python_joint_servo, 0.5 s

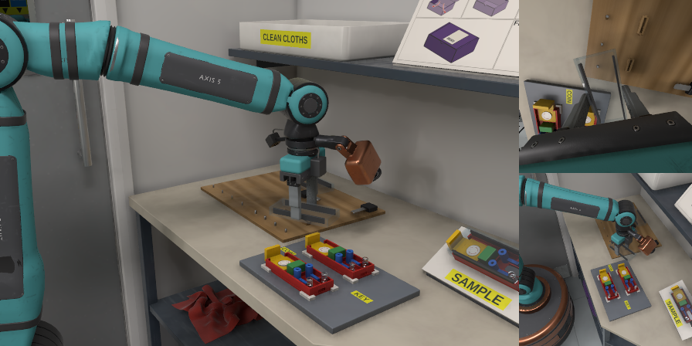R joints 18 -1 109 0 71 50, 610 -177 71, 3 -1 -100, 92 38 3, 58. Camera -48 -973 482, 54 78 -31, 82 -57 -2
arm.servo_j([0.314, -0.024, 1.895, 0.005, 1.238, 0.866])
arm.gripper.move(0.058)

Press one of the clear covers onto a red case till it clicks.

arm.servo_j([0.543, 0.035, 1.830, 0.002, 1.273, 1.026])
arm.gripper.move(0.046)
